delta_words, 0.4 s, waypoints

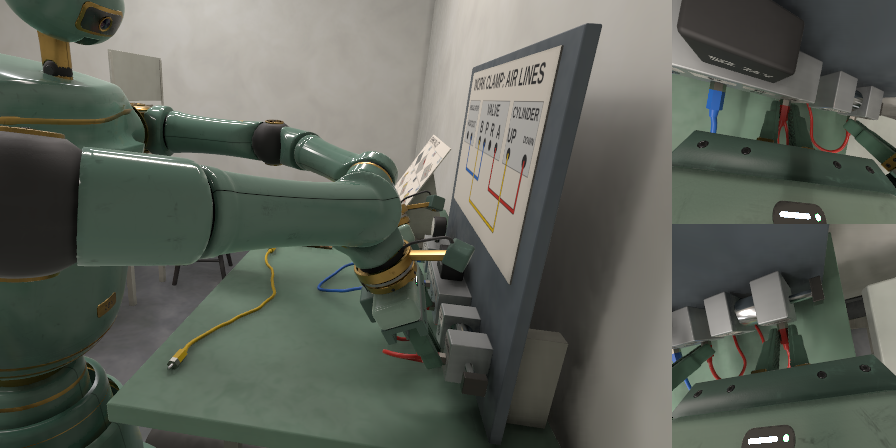R 141 299 444, 51 85 8, -13 17 -98, 14. L 161 299 588, 46 83 -33, -12 -31 -94, 14. Base. Camera 368, 2 30 95, 100 -7 0

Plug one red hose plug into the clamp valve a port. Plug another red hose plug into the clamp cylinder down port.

R left 2 down 1 tipright 1 close 14 L left 2 down 1 away 1 tipright 1 close 14 B501500500
